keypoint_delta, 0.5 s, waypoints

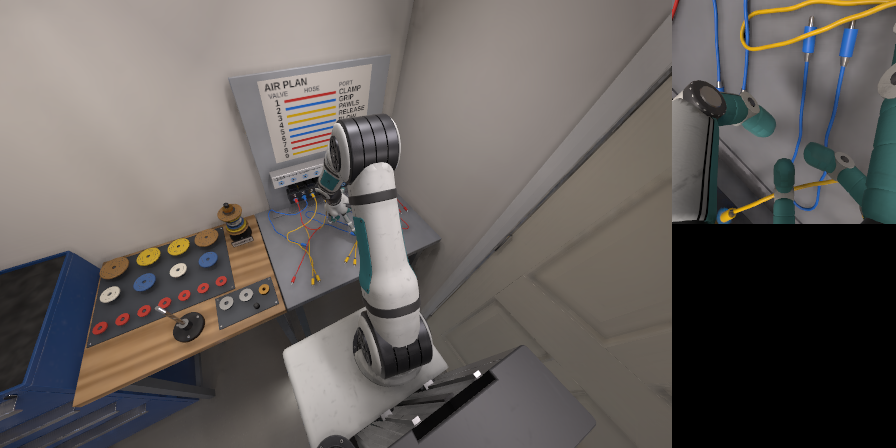R 28 738 682, 23 91 34, -94 29 -15, 33, tips 0 -24 132, 111 -36 131, 14 20 133, -14 20 132, -110 -35 132. Base. Camera 820, 0 77 64, 100 0 0

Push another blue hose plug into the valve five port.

R510514523531496353535509414t500500500i502499499m500500500r500501500l496499496 B500500500
